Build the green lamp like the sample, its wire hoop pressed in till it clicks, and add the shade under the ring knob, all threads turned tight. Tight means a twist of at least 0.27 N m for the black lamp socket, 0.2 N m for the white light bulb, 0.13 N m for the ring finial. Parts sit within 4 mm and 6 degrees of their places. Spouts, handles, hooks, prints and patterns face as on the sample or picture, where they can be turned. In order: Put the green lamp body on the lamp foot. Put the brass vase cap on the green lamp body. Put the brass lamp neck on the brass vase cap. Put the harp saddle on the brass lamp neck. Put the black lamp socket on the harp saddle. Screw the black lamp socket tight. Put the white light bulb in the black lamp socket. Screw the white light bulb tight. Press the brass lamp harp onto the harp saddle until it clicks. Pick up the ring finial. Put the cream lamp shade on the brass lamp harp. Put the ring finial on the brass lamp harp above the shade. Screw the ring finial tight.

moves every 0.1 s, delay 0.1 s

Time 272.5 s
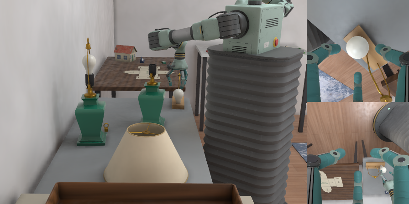C517 R634562833500600500444500417056t500464646i531518646m469518646e696536831 L540641780500600500403500523076t500546647i539477647m460477647e509569718

L500514497500501499500t500494499i493504499m507504499
L500524497t500498500i499501500m502501500
L500528498
L500526498
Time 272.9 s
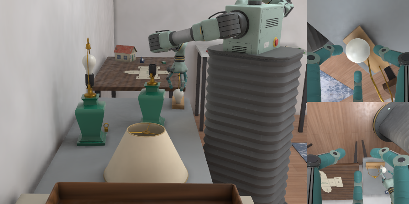C517 R634562833500600500444500417056t500464646i531518646m469518646e696536831 L540646780501600500403501524068t500542646i536479646m464479646e509572718

L500519499i501499500
L500511499
L500504499
hold
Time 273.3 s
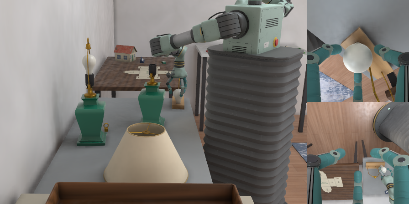C517 R634562833500600500444500417056t500464646i531518646m469518646e696536831 L540653780501600500403501524071t500543647i538478647m462478647e511576717

Lt500496500i496502500m504502500
Lt500495500
Lt500495500i496502500m504503500
Lt500495500i496502500m504503500
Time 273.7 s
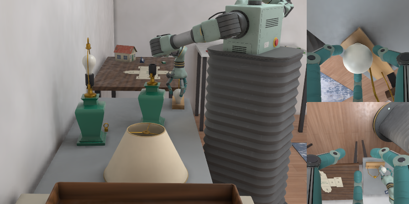C517 R634562833500600500444500417056t500464646i531518646m469518646e696536831 L540653780501600500403501524064t500540647i535480647m465480647e511577717

Lt500495500i496503500m505503500
Lt500494500i496503500m505502500
Lt500494500i496503500m505502500
Lt500495498i494503498m506503498
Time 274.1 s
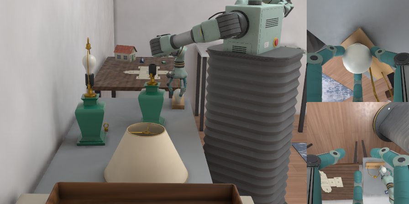C517 R634562833500600500444500417056t500464646i531518646m469518646e696536831 L540653780501600500403501524056t500535647i532482647m469482647e511577717

Lt500488496i484509495m515510495
Lt500481493i475514490m524515489
Lt500480493i475515489m525515489
Li476514489
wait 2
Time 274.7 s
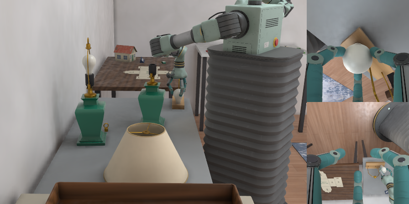C517 R634562833500600500444500417056t500464646i531518646m469518646e696536831 L540653780501600500403501524052t500534646i530483646m470483646e511577717

L501491499
L500481498
L499465496501498500500
L497453492501495500500
L491445481500487500500
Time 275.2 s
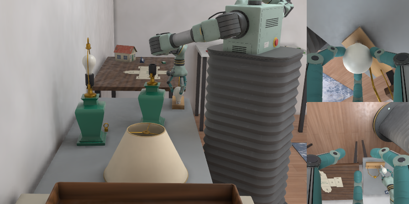C517 R634562833500600500444500417056t500464646i531518646m469518646e696536831 L540648780501600500403501524052t500534646i530483646m470483646e510574717

L485443470500479500500
L479443461500473500500
L477445456500470500500
L476446455500468500500
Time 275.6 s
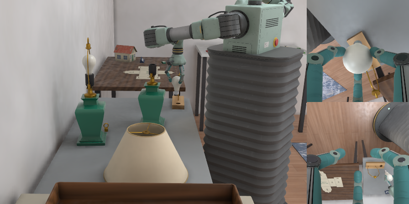C517 R634562833500600500444500417056t500464646i531518646m469518646e696536831 L536630772500600501400500505052t500534646i530483646m470483646e502564710

L476446454500468499500
L476446455500468499500
L476446454500468499500
L476446454499468500500
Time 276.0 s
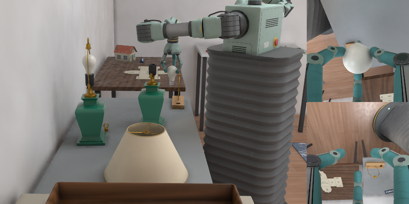C517 R634562833500600500444500417056t500464646i531518646m469518646e696536831 L527613758500600501405501469052t500534646i530483646m470483646e495555694

L476446454499468500500
L476446455499468500500
L476446455500468500500
L476446455500467500500
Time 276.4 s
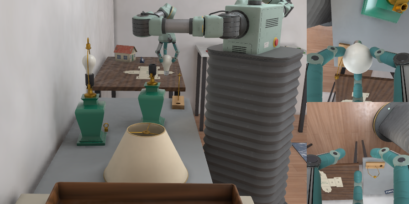C517 R634562833500600500444500417056t500464646i531518646m469518646e696536831 L519595743500600501423501437052t500534646i530483646m470483646e491546679

L477446454500468499500
L476446454500467499500
L476450454500468500500
L476468454500468500500
